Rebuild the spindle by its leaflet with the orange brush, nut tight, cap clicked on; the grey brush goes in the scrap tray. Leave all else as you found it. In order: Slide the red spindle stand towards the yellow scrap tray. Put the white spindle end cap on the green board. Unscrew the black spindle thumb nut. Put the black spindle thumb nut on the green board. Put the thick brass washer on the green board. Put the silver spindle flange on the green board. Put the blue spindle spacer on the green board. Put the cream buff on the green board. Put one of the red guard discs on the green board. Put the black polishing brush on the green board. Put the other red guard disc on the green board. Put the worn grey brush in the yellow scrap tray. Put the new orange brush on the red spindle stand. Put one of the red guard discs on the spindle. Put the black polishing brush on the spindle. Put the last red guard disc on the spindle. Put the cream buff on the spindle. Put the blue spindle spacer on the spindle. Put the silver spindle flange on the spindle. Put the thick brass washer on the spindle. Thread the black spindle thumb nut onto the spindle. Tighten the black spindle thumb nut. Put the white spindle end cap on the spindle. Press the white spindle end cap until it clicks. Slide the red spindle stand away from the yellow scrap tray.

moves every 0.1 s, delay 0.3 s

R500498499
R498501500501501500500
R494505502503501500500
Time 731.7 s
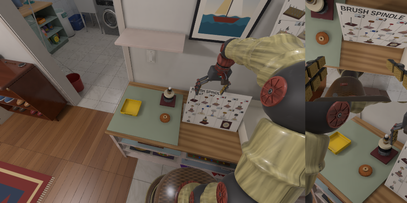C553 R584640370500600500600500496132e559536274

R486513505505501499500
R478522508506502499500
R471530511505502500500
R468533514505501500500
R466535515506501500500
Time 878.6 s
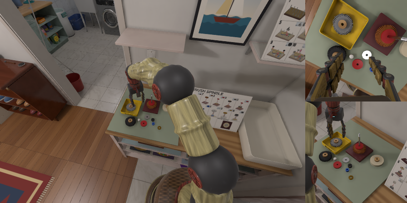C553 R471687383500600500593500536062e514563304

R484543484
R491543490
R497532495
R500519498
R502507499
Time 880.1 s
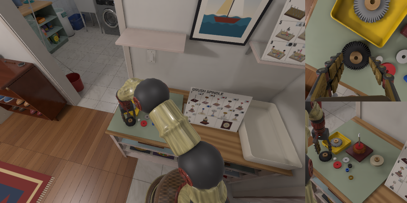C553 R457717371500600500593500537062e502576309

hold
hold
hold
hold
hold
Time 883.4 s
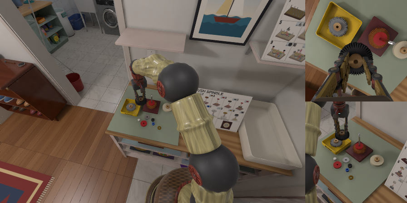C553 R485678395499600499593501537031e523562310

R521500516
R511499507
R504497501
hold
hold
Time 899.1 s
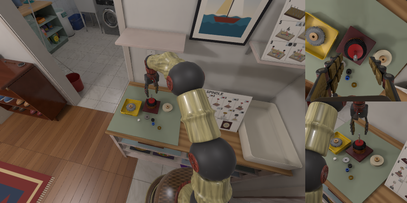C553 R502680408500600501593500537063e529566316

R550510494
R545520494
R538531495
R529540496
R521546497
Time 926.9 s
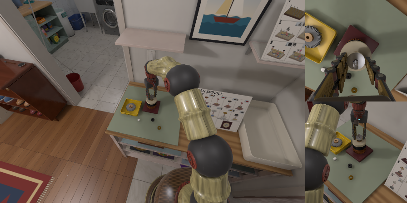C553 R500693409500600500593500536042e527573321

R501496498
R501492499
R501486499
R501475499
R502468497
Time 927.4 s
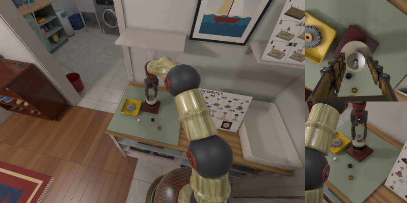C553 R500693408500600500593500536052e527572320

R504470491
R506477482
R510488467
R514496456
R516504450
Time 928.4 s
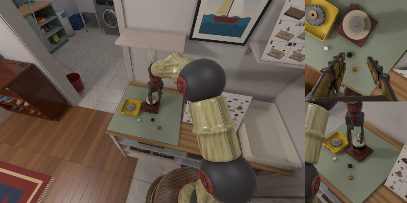C553 R508683382499600501593500536052e533553298

R512536464
R509541471
R506544481
R504543489
R502532495
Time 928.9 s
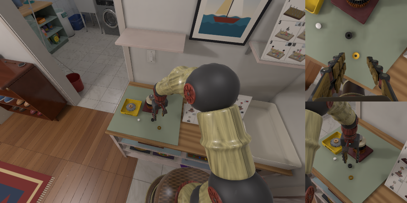C553 R514700362500600500593500536052e534554296

R501519498
R501506499
hold
hold
hold
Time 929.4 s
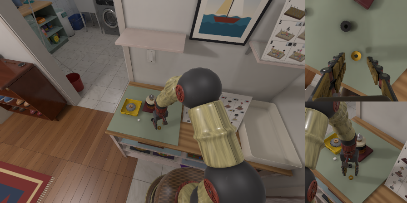C553 R515718358500600500593500536052e532562302

R501508499500500500485
R501517499
R501521499
R501517500
R501510499
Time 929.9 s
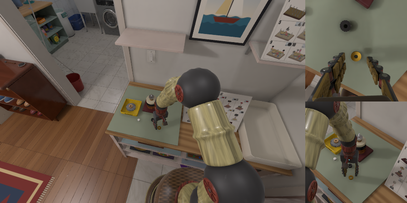C553 R515721358500600500593500536052e531564305

hold
hold
hold
hold
hold
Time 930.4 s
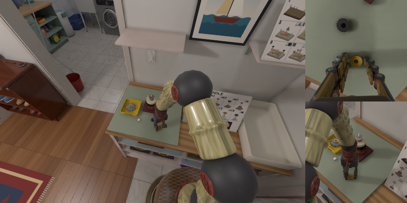C553 R515727358500600500593500536037e531567308

R501500498500500500490
R501500498500500500490
R501500498500500500490
hold
hold
R502500499500500500487
R502500499
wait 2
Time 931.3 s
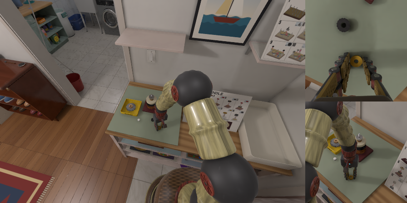C553 R515727358500600500593500536029e531567308

hold
R501496498
R501489499
R501476500
R501463501
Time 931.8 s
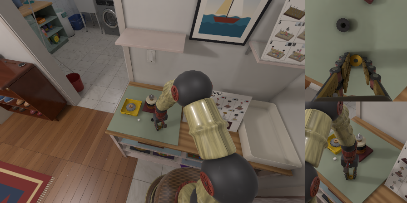C553 R515727358500600500593500536027e531567307

R499454505
R497452512
R494454520
R492459528
R490464535
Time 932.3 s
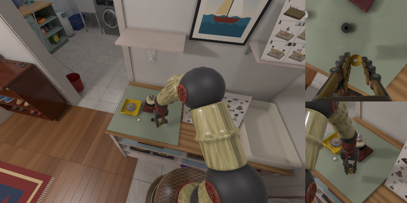C553 R514708361500600501593500536027e533557298

R489468538
R489470540
R489471540
R489475541
R488481543
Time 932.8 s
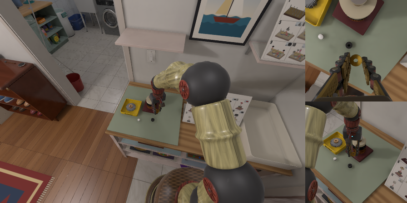C553 R509690379500600500593500536027e533555300

R487489543
R488496542
R490500534
R494500522
R498499510
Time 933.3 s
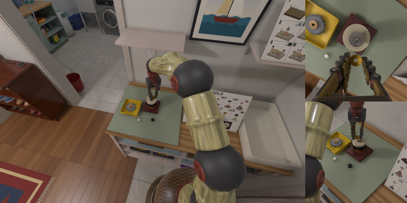C553 R502682402500600499593500536027e529564313

hold
R501498499
hold
hold
R501501498501500498500
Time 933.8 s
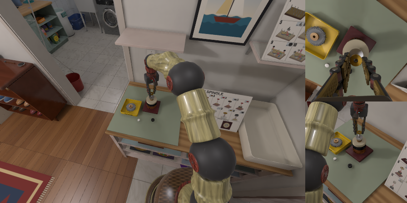C553 R500682408499600500593500536027e528567317

R501503497502500496500
R500504497502500495500
R500505497502500495500
hold
R501501499
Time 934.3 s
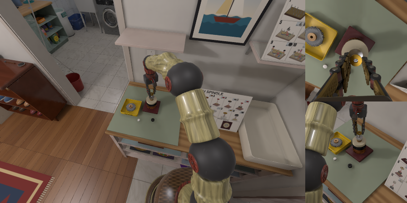C553 R500684408504600502593495536027e526568317

R501498499500500500500
hold
hold
R500503499
R500509498
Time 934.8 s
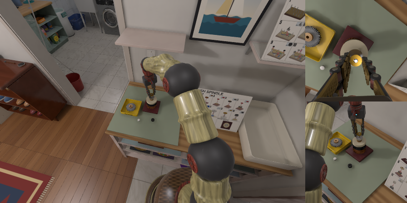C553 R500686408507600503593492536027e525568317

R500512498
R500509499500500501500
R501506499499500505500
R502503499498500508500
R502501499498500506500
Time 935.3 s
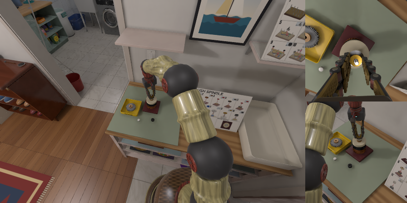C553 R500690408507600503593492536027e524571318

hold
hold
R501500499500500500514
hold
hold
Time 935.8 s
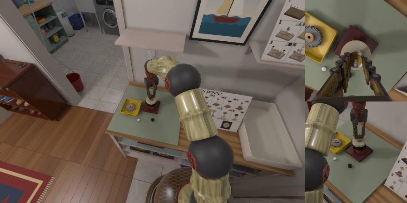C553 R500691408500600500593500536027e527571319

hold
hold
hold
hold
R501496498
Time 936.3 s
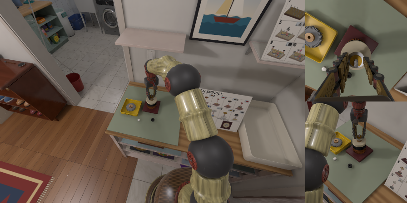C553 R500691408500600500593500536041e527571320

R501490498
R501480498
R502472497
R502472491
R502478482
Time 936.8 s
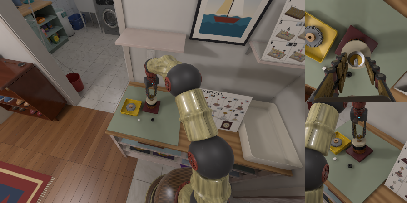C553 R500688408500600500593500536041e528569318

R503488468
R504497456
R504509452
R504520454
R504532461
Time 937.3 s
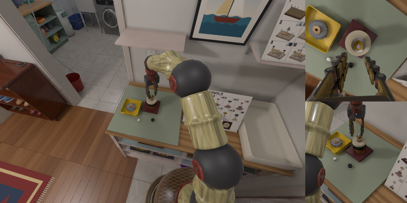C553 R501680395500600501593500536041e529559307

R503539469
R502544478
R502547484
R502546490
R501541495
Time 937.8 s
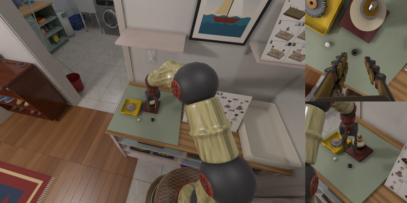C553 R502698378500600501593500536041e528559304

R501530498
R501518498
R501506499
R501500499
hold
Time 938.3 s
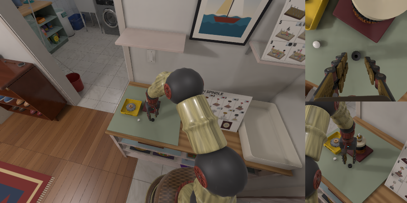C553 R502718375500600500593500536041e526569310

hold
R501506500
R501514500
R502518499
R501516499
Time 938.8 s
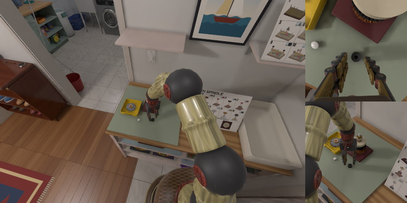C553 R502719375500600500593500536041e525570312

R501509498
hold
hold
hold
hold
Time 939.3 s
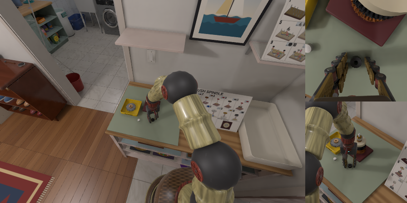C553 R503727375500600500593500536041e524574314

R501498500500500500477
hold
R501498499
hold
hold
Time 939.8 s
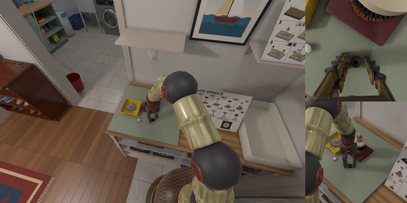C553 R503726375500600500593500536041e524574315

hold
hold
hold
hold
R501498499500500500490
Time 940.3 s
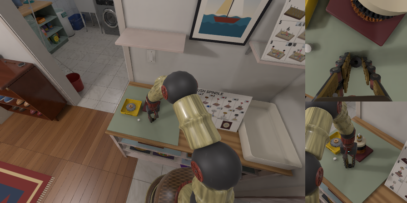C553 R503726375500600500593500536026e524574315

R501494499
R501488499
R501475499
R501460500
R500448504
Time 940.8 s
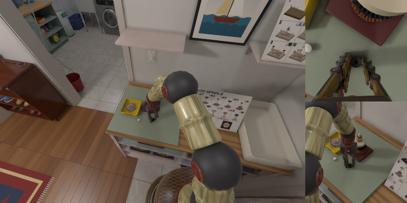C553 R503724375500600500593500536026e525573314

R500444509
R500445516
R499448524
R498453531
R498459537
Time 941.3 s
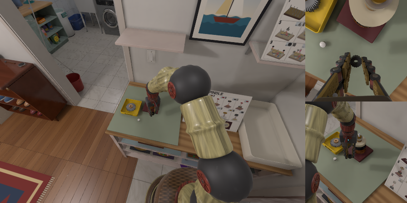C553 R502699379500600501593500536025e528560305

R498470543
R498484547
R498496541
R498500529
R499500514
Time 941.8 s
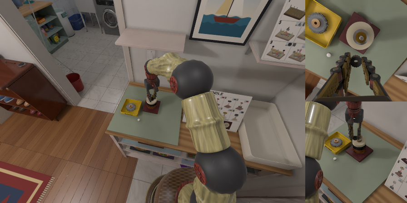C553 R501681400500600500593500536025e529563312

R501498504
hold
hold
hold
R501502499
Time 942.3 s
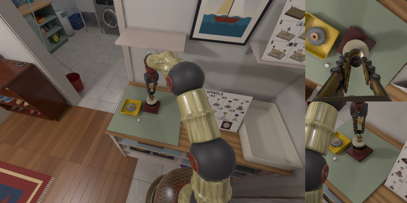C553 R500682408500600500593500536025e528567317

R501503499
R501505498
R501505498
R501503498
hold
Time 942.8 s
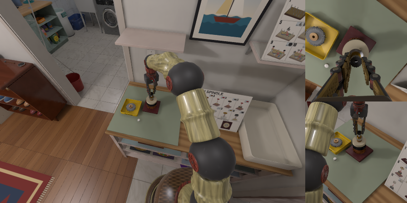C553 R500684408500600500593500536025e528568317

hold
hold
hold
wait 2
R501498498
hold
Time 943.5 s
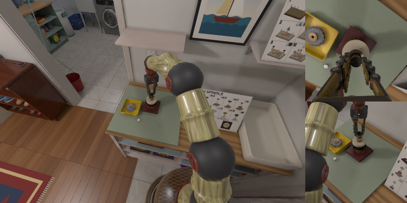C553 R500685408500600500593500536025e528568317

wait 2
R501503499
R501507499
R501508499
R501505499
R501502498
hold
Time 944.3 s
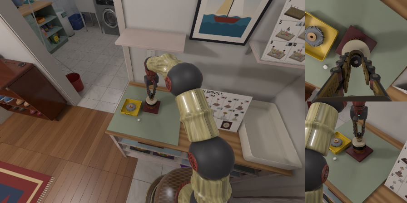C553 R500688408500600500593500536025e527570318

hold
R501499498500521500500
R501500498500542500500
R501500498500550500500
R501500498500551500500
R501500498501551500500
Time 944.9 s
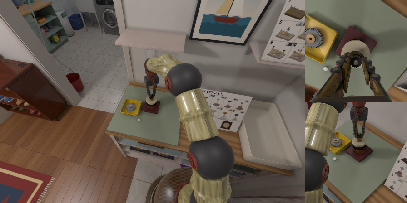C553 R500688408500600500599500516025e527570319

R501500498501551500500
R501500499500551500500
R501500499500550500500
R501500499500550500500
R501500499500551500500
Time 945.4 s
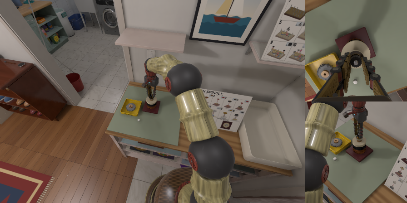C553 R500688408500600500571500430025e527570319

R501500499501551500500
R501500499501551500500
R501500499500551500500
R501500499501551500500
R501500499501551500500
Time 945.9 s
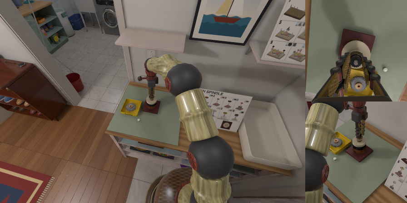C553 R500688408500600500486500401025e527570319

R501500499500547500500
R501500499500530500500
hold
hold
hold
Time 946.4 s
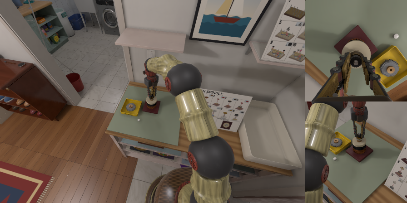C553 R500689408500600500414499448025e527570319

R502500499500500500511
hold
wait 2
R501499499
R501497499
R501497498501488500500
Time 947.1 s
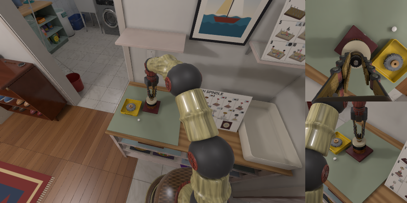C553 R500689408499600500412499452029e527570319

R501497498501468500500
R501497499500453500500
R501498500500448500500
R501499499500447500500
R501498498500448500500
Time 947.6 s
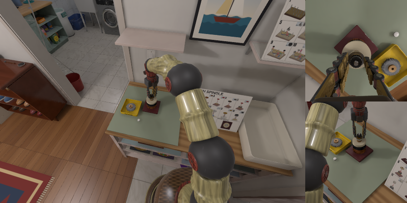C553 R500689408500600500431500428037e527570319

R501497498500448500500
R501497499500447500500
R501498499500447500500
R501498499499448500500
R501498499499448500500
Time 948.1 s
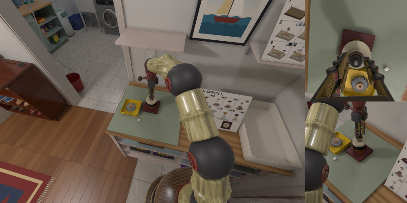C553 R500689408500600500521500402037e527570318

R501498499500448500500
R502499498500448500500
R501498498500447500500
R501498499500447500500
R501498499500448500500
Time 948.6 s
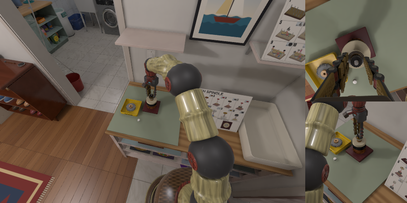C553 R500689408500600500593500463037e527570318

R501498499500448500500
R501498499500448500500
R501498499500448500500
R501498499499447500500
R501498498499447500500
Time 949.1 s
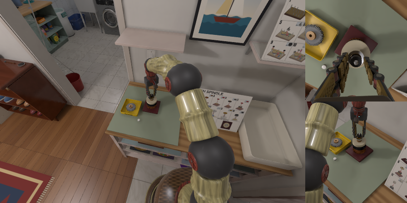C553 R500689408500600500583500556037e527570318

R501498499500448500500
R501498499500448500500
R501498498500448500500
R501498498500448501500
R501498499500447501500
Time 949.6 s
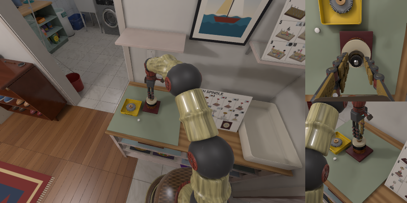C553 R500689408500600500500500600037e527570319

R501498499500447500500
R501498499500448500500
R501498499500448500500
R501498499500448500500
R501498498500459500500
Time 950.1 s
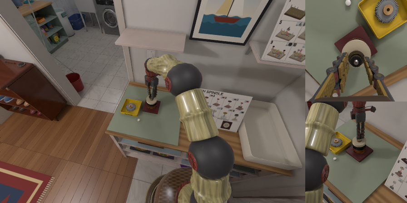C553 R500689408500600500417500555037e527570319

R501498498500480500500
hold
hold
R501498499500500500482
hold
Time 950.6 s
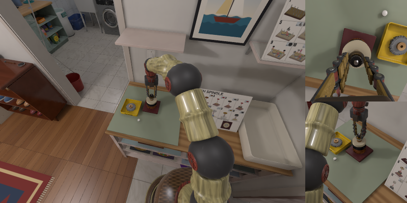C553 R500689408500600500400500492037e527570319

hold
hold
hold
hold
hold
hold
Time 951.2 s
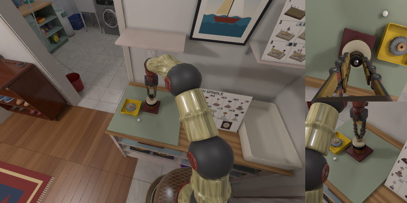C553 R500689408500600500400500492026e527570319

R502498499500504500490
R502498499500522500500
R502498499501541500500
R502498499501550500500
R502498499501552500500
